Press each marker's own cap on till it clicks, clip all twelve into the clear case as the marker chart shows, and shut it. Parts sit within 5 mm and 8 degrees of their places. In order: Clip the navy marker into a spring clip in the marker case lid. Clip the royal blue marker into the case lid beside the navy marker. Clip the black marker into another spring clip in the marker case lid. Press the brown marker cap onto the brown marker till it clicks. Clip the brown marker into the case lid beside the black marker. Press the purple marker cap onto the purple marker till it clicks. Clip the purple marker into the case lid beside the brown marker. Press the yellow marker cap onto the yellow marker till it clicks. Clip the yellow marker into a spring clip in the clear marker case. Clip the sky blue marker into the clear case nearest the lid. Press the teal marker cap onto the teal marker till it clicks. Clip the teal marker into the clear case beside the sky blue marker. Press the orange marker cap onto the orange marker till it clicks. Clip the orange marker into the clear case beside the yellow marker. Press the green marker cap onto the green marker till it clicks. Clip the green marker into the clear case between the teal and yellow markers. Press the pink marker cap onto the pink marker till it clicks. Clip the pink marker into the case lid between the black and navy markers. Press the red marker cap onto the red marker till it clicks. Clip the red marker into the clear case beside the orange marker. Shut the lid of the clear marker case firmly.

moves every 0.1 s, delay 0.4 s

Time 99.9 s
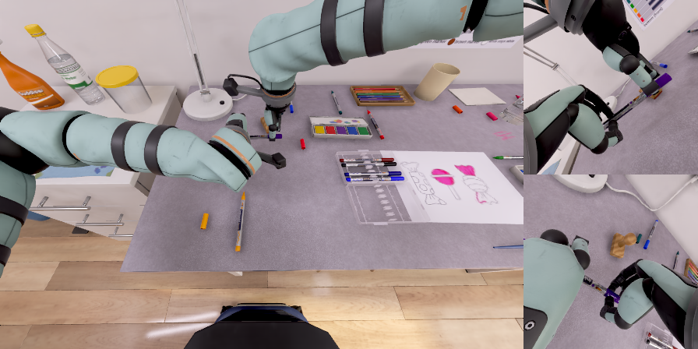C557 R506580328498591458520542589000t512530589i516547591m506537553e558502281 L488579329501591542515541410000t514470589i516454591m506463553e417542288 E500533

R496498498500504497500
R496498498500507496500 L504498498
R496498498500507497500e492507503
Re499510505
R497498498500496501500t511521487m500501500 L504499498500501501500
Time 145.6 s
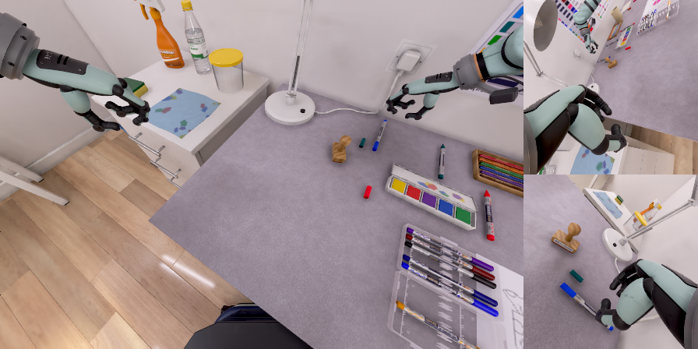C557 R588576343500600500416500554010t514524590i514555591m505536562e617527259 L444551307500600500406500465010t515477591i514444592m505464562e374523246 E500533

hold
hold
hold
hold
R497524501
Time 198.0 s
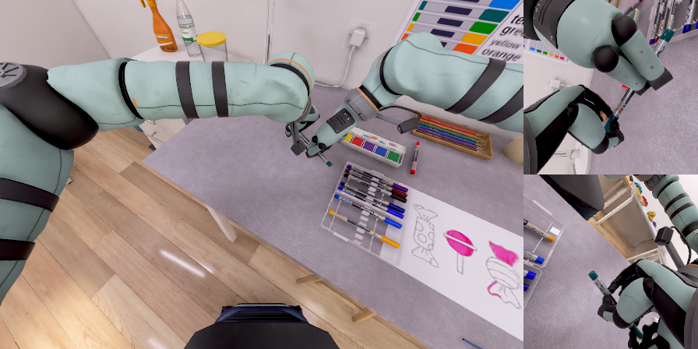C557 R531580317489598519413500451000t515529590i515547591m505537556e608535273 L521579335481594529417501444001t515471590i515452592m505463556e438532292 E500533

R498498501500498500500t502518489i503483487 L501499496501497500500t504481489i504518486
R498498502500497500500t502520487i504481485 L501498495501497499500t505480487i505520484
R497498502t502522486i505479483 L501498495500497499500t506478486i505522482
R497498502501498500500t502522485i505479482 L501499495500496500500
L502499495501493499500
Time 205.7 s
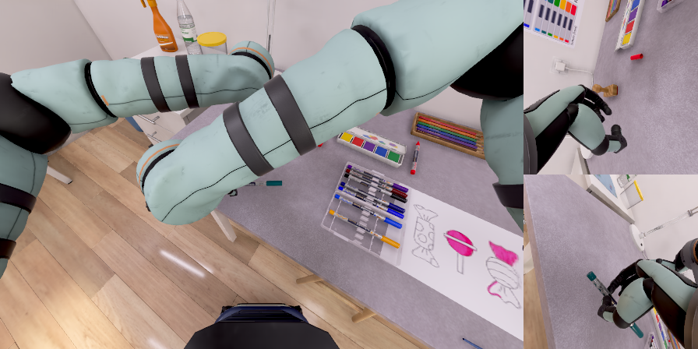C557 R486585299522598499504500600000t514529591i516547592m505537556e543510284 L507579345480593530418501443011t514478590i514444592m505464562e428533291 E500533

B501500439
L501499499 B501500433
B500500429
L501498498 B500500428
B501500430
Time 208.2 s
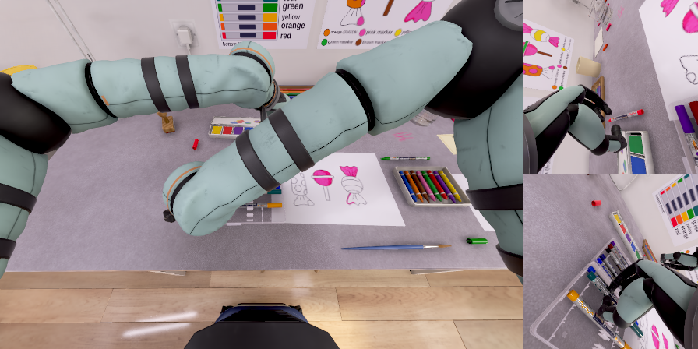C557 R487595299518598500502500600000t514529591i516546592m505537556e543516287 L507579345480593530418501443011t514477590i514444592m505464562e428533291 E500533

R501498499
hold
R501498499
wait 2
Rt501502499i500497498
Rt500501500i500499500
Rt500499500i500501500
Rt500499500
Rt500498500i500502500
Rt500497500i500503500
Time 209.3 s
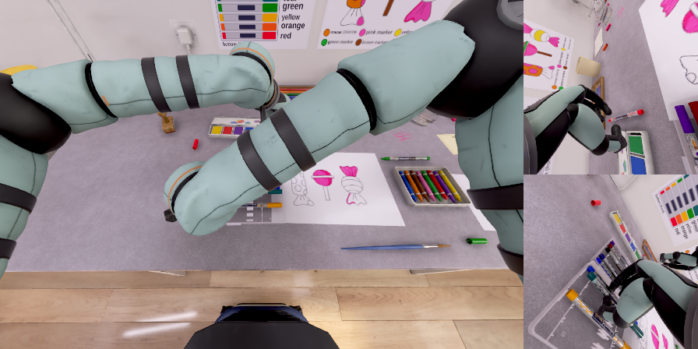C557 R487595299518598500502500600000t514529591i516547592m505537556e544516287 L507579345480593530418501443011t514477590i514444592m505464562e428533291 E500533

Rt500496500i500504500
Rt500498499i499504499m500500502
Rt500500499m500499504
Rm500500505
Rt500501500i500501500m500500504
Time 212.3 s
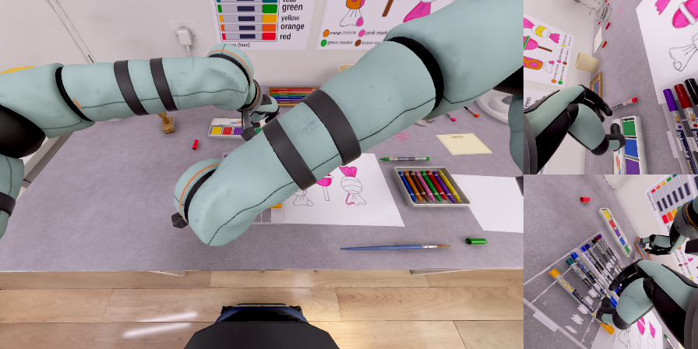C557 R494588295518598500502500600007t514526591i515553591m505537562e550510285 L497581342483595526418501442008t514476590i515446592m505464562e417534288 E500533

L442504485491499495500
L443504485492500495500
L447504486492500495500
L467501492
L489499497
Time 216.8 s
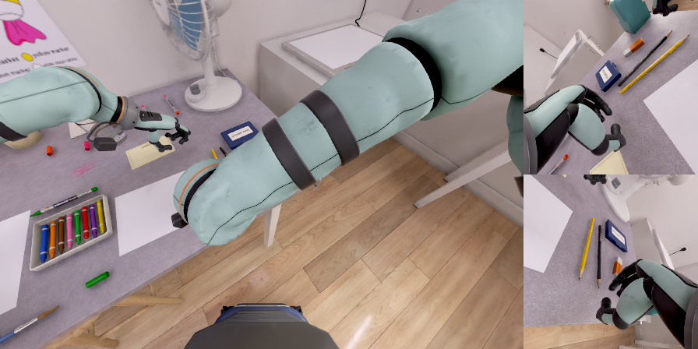C557 R494588295518598500502500600007t514526591i515553591m505537562e549510285 L444586328500600500419500441009t514476591i515445591m505464563e379535259 E500533

B543527500
B546528500
B543527500
B535522500
B524515500
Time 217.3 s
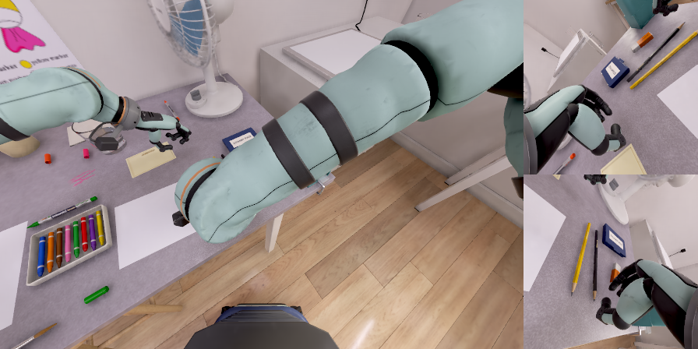C557 R494588296518598500502500600007t514526591i515553591m505537562e550511287 L444586330500600501419500441009t514476591i515445591m505464563e379536261 E500533

L503495496 B511507501
hold
hold
hold
hold
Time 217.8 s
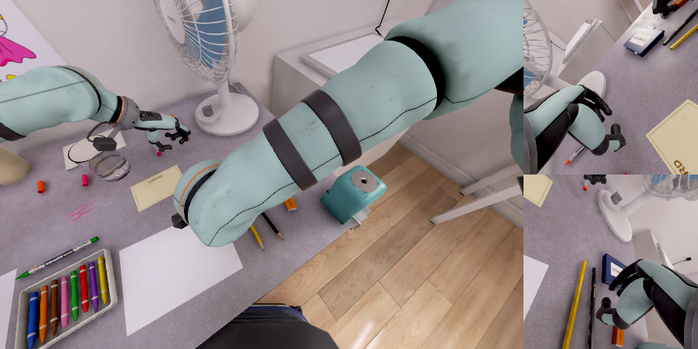C557 R495588294519598499502500600007t514526591i515553591m505537562e552509284 L445586328500600500419500441009t514476591i515445591m505464563e380535257 E500533

hold
hold
hold
hold
hold
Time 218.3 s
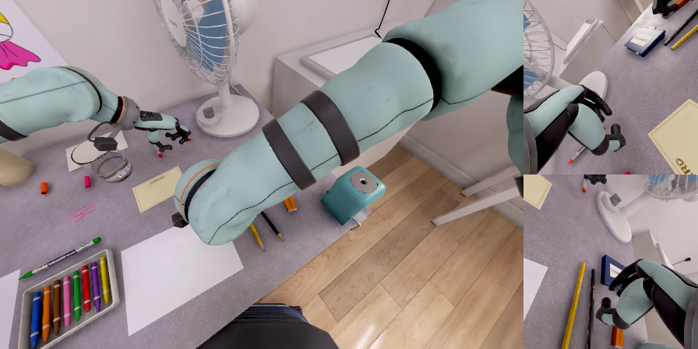C557 R494588295518598500502500600007t514526591i515553591m505537562e550510286 L444586329500600500419500441009t514476591i515445591m505464563e379536259 E500533

L494499519
L488498539
L487499546
L487498546
L487497546
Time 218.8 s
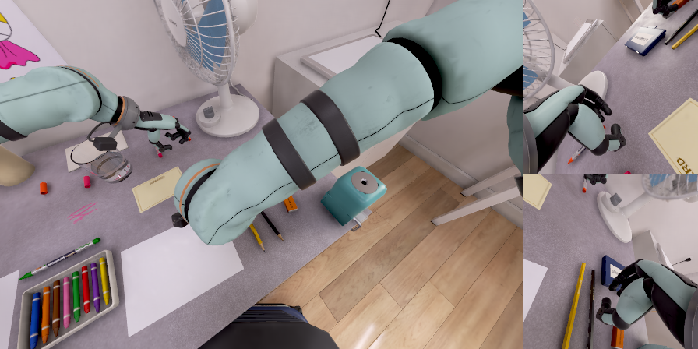C557 R494588295518598500502500600007t514526591i515553591m505537562e550510286 L445586329500600500419500441009t514476591i515445591m505464563e379535259 E500533

L487498543
L492498525
L499498507
L501497500
hold
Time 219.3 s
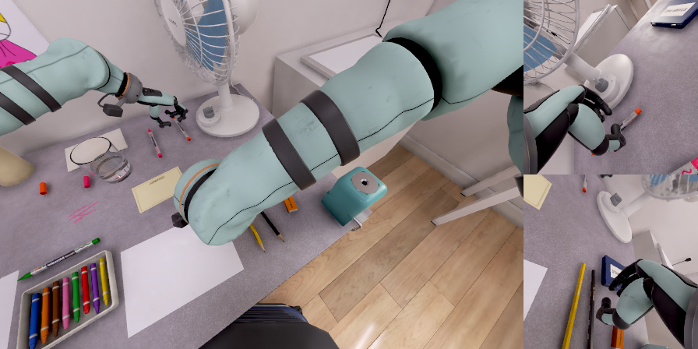C557 R494588295518598500502500600007t514526591i515553591m505537562e550510285 L437586353500600499419500441009t514476591i515445591m505464563e391542273 E500533

L501500499
L501513499500499500500
L500524499
L500524499e504511503
L500517499
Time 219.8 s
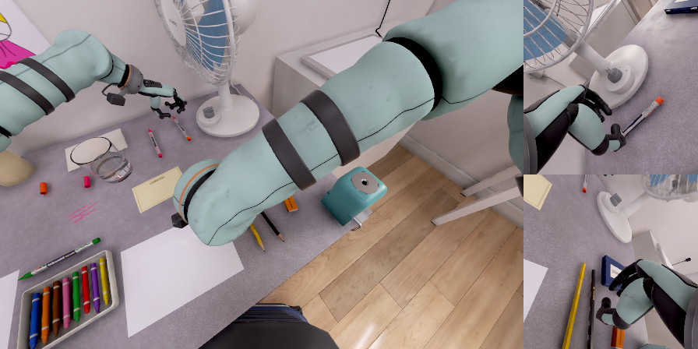C557 R494588295518598500502500600007t514526591i515553591m505537562e550510285 L435586360500600500419500441009t514476591i515445591m505464563e396543277 E500533

L501510498
L501505498
L501501499
L501499499
hold
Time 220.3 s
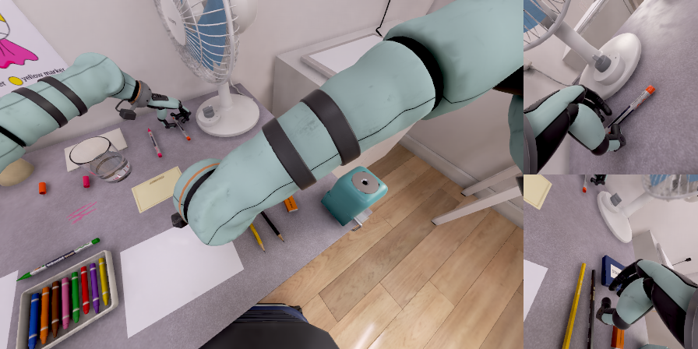C557 R494588295518598500502500600007t514526591i515553591m505537562e550509285 L435597360500600500420500440009t514476591i515445591m505464563e396547277 E500533

hold
Rt500497500i500502500 Lt500495500i500504501
hold
Rt500498500 Li500504501
Li500505500
Li500505500
Li501505500
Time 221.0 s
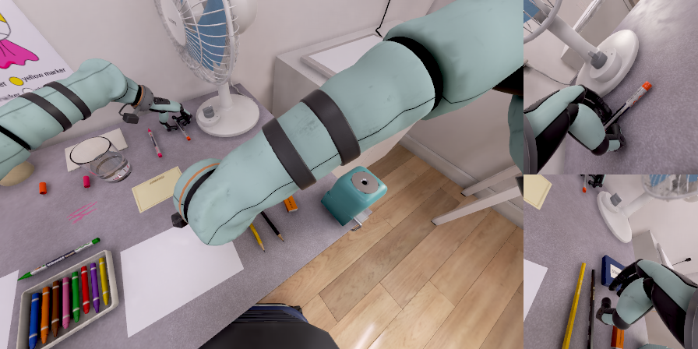C557 R494588295518598500502500600007t514525591i515554591m505537562e550510285 L435598360500600500420500440008t514475591i515445591m505464563e396548277 E500533

Lt500502500i500501500
Lt500499498i500502498m500500499
Lt501496497i501503498m500500497
Lt501495497i501504498
L501496498t501494498i501505499m500500497
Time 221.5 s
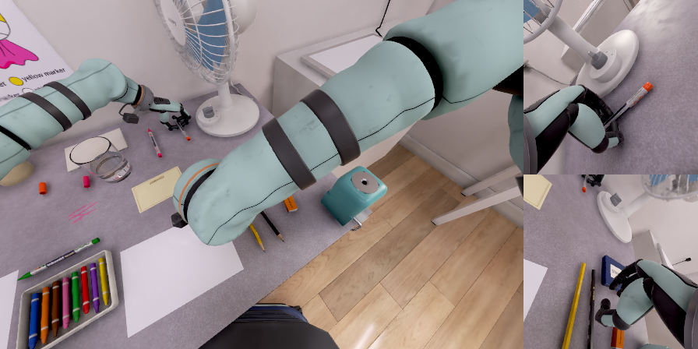C557 R494588295518598500502500600010t514523591i515555592m505537562e550510285 L435598360500600500420500440001t514471591i515452592m505464563e396548277 E500533

L501493498m500500497
L501486499i501505498
L501478499t501494498i501506497m500500497
R507486500500497501500 L503475494
R516464503499491501500 L506477486m500500497
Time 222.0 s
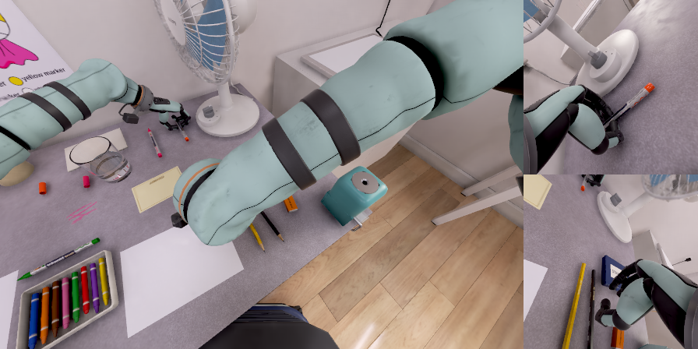C557 R494588295518598500502500600010t514523591i515555592m505537562e550509285 L435598360500600500420500440000t515471589i516453591m506464560e396548277 E500533

R523449504499487502500 L508479481
R526445504499487502500 L509480479
R530450506498484502500 L509481479m500499498
R537459508498479503500 L508481479
R546473510497475504500 L509481479
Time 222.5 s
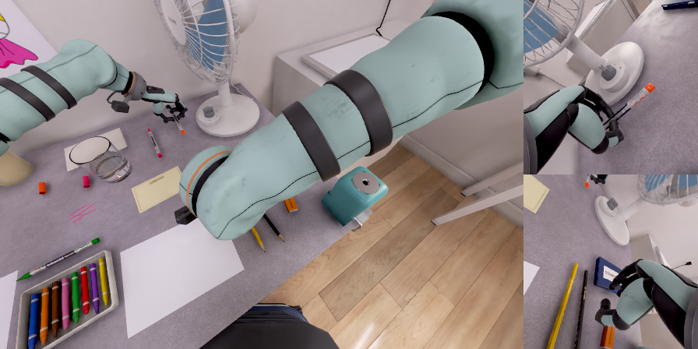C557 R496583295518598500498500600010t514523591i515555592m505537562e558506284 L435590358500600500420500440000t515470590i516453592m506463556e394543275 E500533

R552488512497472504500 L509480480
R555496513497470504500 L508480480
R555498513498470503500 L508480479e496487493
R554499512498470503500 L508481479
R554499512498469504500 L508481479
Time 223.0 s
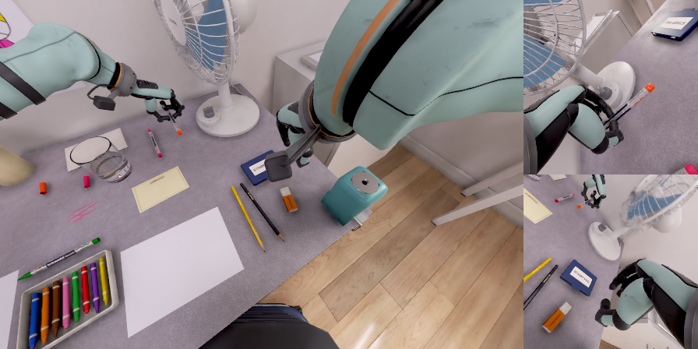C557 R516557300511599502460503592010t514523591i515555592m505537562e596508274 L440579346500600501420500440000t515470590i516453592m506463553e387537268 E500533

R542499510499476503500 L506485485
R519498505500489501500 L502493493
R503499501 L500498498
R498499499500499499500
hold
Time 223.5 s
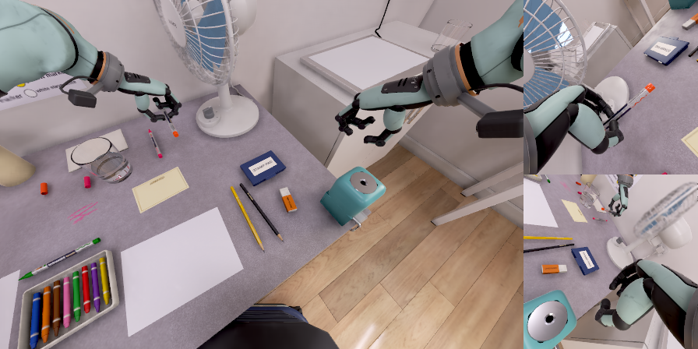C557 R545557308501600500417501555010t514523591i515555592m505537562e622523252 L444569336500600501420500440000t515470590i516453592m506462553e383531263 E500533

hold
hold
hold
hold
hold
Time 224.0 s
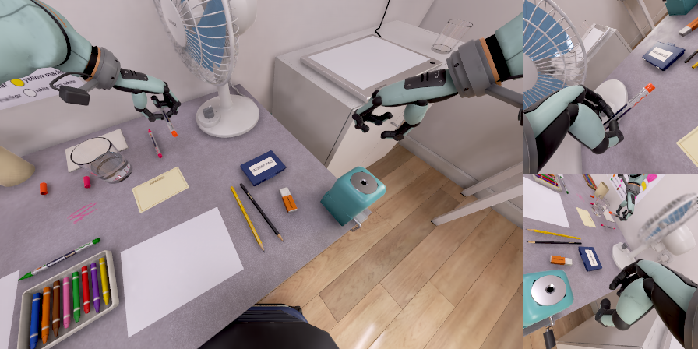C557 R550557309500600500412500547010t514523591i515555592m505537562e624524250 L445568334500600500420500440000t515470590i516453592m506462553e382530262 E500533

B496498500
B486491500
B473483501
B464477501
R503497494 B462476500
B467480500
B479487500
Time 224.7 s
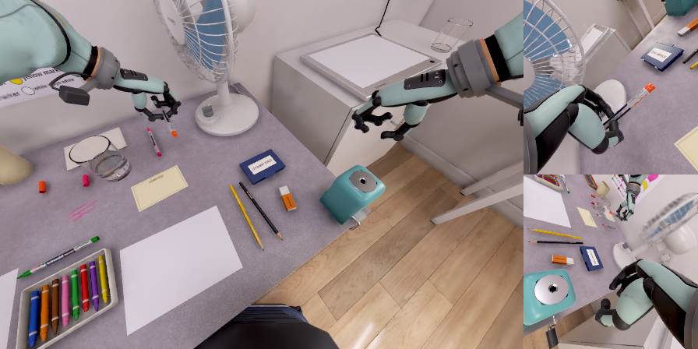C557 R550557308501600499412501547010t514523591i515555592m505537562e625523248 L445568333500600499420500440000t515470590i516453592m506462553e383529260 E500533

B493496502
B501502507
R497499502 Lt502495499i501507496 B503506514
B502508523
B502510532
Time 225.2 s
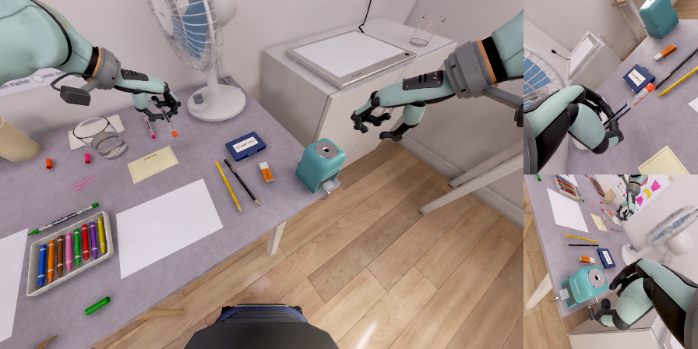C556 R549557310500600501412499547010t514523591i515555592m505537562e622524252 L445567335500600501420500440000t515470590i516453592m506462553e381531265 E500533

B502512540
B503515548
B504518555
Lt500493497i500505497 B504520561
B504521566
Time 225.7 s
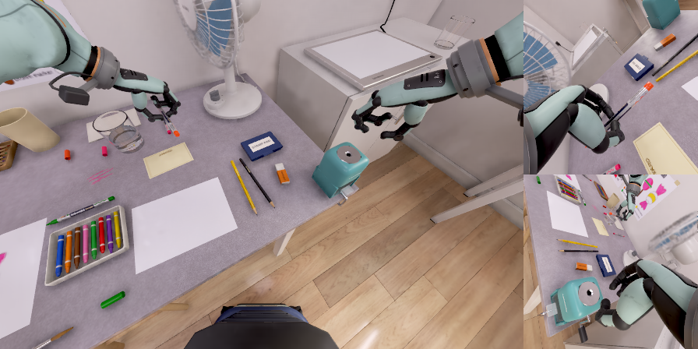C557 R550557309500600500412500547010t514523591i515555592m505537562e623524250 L445567334500600500420500440000t516471591i516454591m506462553e382530262 E500533

B505522570
B505524574
B504525577
B504525579
B505525581
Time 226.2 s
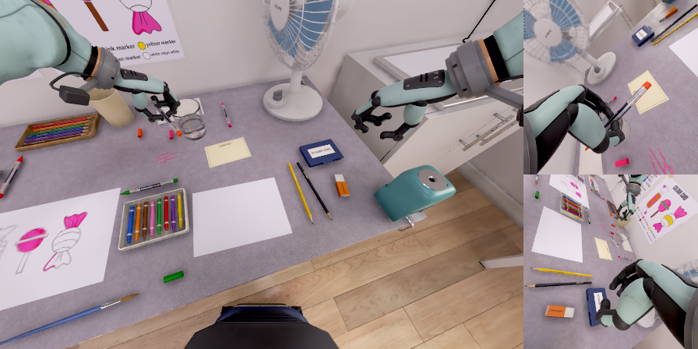C557 R550557309500600500412500547010t514523591i515555592m505537562e624524249 L445568334500600500420500440000t516471591i516454591m506462553e382530262 E500533

B505526580
B505525579
B504524577
B504524574
B504523570
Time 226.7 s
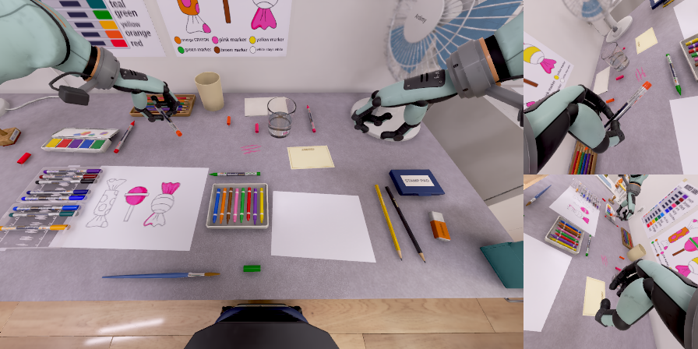C557 R550557309500600500412500547010t514523591i515555592m505537562e624524249 L445567334500600500420500440000t516471591i516454591m506462553e382530262 E500533

B504521565
B504519559
B504517553
B503514547
B502512539
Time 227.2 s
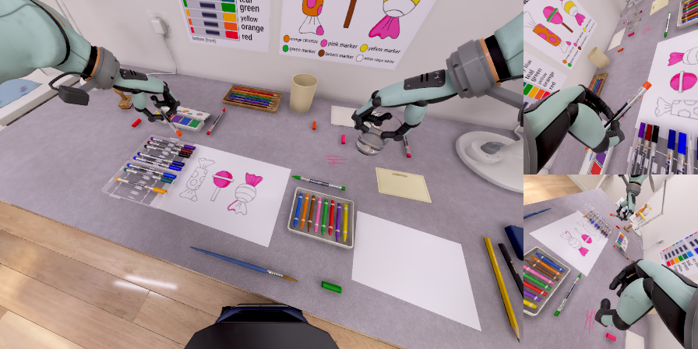C557 R550557309500600500412500547010t514523591i515555592m505537562e620524253 L445567334500600500420500440000t516471591i516454591m506462553e379530259 E500533

B502510531
B502507523
B501504514
hold
hold
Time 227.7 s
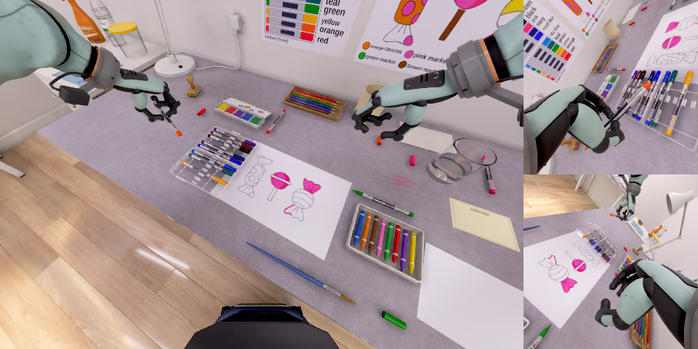C557 R550557309500600500412500547010t514523591i515555592m505537562e624524249 L445568334500600500420500440000t516471591i516454591m506462553e383530262 E500533

hold
hold
hold
R519508510
R539518521
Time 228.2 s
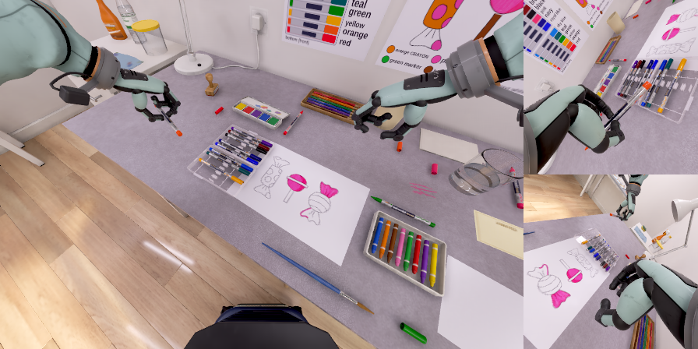C557 R550557309500600500412500547010t514523591i515555592m505537562e624524250 L445568334500600500420500440000t516471591i516454591m506462553e382530262 E500533

R546521524
R546521524
R545520524
R544520524
R544521524 Lt499493496
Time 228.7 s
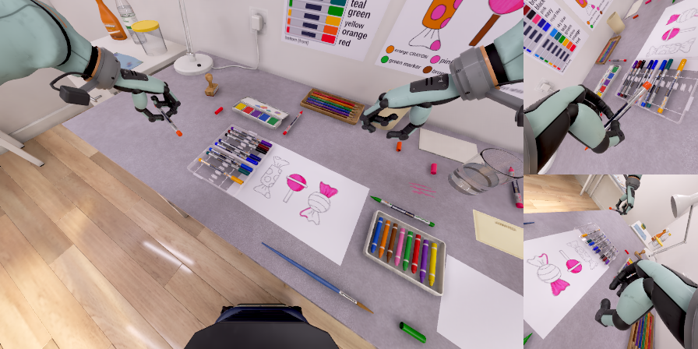C557 R558561314500600500412500547010t514523591i515555592m505537562e625525248 L445568334500600500420500440000t516471591i516454591m506462553e383530262 E500533

R545521524501501499500
R545521525e493513518
R542519523
R525510513
R507502503
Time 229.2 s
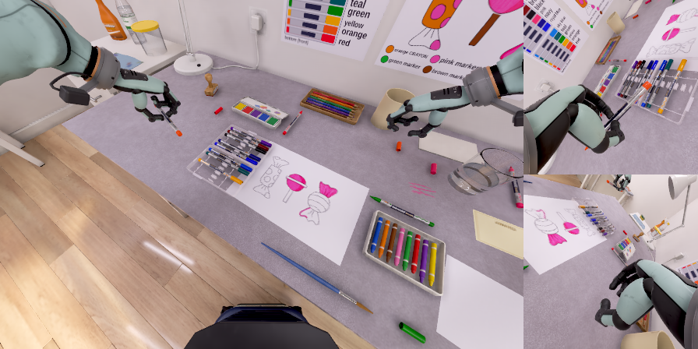C557 R583574328499600500411500547010t514523591i515555592m505537562e626531249 L445568334500600500420500440000t516471591i516454591m506462553e382530262 E500533

hold
hold
hold
hold
R499498500
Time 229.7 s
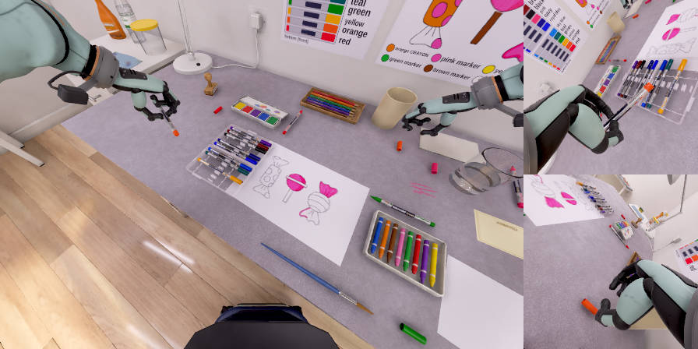C557 R600582336500600500412500547010t514523591i515555592m505537562e623536254 L445567334500600500420500440000t515470590i515453591m506462553e382529262 E500533

hold
hold
R499498499
hold
hold
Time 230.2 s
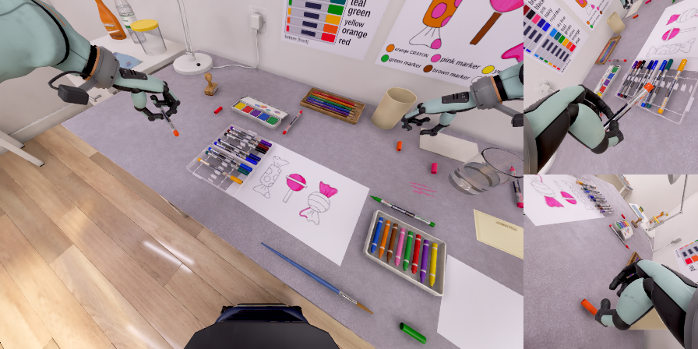C557 R600582337500600500412500547010t514523591i515555592m505537562e623536255 L445567334500600500420500440000t515470590i515453591m506462553e382530262 E500533

R500518500
R501536500499501501500
R501535500
R500526499
R499516498
R499508498
hold
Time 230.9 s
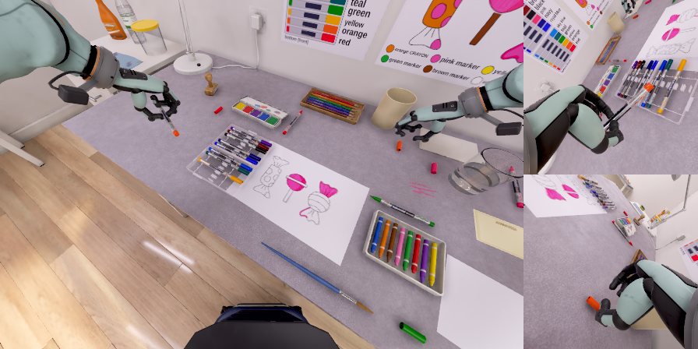C557 R600590337500600500412500548010t514523591i515555592m505537562e623539256 L445567334500600500420500440000t515470590i515453591m506462553e382530262 E500533

hold
Ri499501500
hold
Rt500503500i500498501
Rt500505500i500496501
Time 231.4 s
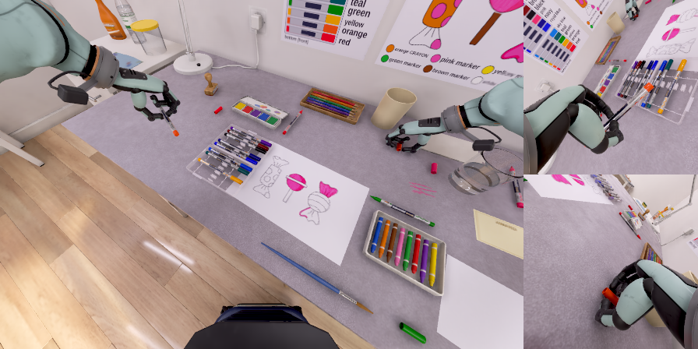C557 R600599337499600499412500548010t514523591i515555591m505537562e623543256 L445567334500600500420500440000t515470590i515453591m506462553e382530262 E500533

hold
Ri500495500
Ri501495500
Rt500501500i501495500
Rt500497500i500499500
Rt500500499i500499499m500500499
Rt501503498i501497498m500500497
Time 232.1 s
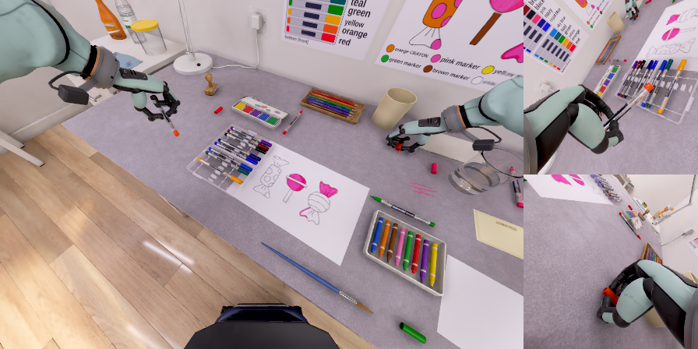C557 R600599337499600499412500548004t514528591i515552592m505537562e623543256 L445567334500600500420500440000t515470590i515453591m506462553e382530262 E500533

R500499499t501505497i501496498
Rm500500497
R499495499t501506498i501495498m500500497
R499490499i500495498
R500482499m500500497
